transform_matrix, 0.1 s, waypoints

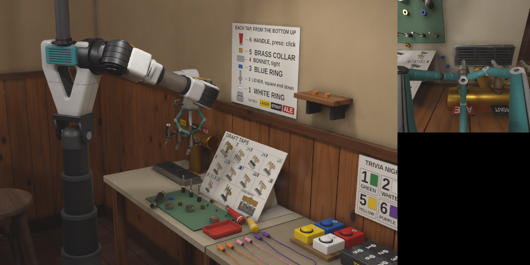R 598 -206 212, 0 0 -100, 88 48 0, 18, tips 0 -16 166, 12 7 167, -15 7 167. Base. Camera -1595 -1310 882, 87 42 -25, 43 -90 0
matrix: -0.476 0.880 0.000 0.598 0.880 0.476 -0.001 -0.206 0.000 -0.001 -1.000 0.212; gripper: 0.018; thumb: 0.000 -0.016 0.166; index: 0.012 0.007 0.167; middle: -0.015 0.007 0.167
base: 0.000 0.000 0.000

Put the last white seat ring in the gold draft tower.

matrix: -0.471 0.882 -0.003 0.598 0.882 0.471 0.002 -0.206 0.004 -0.002 -1.000 0.211; gripper: 0.027; thumb: 0.000 -0.021 0.167; index: 0.017 0.009 0.167; middle: -0.018 0.009 0.167
base: 0.000 0.000 0.001
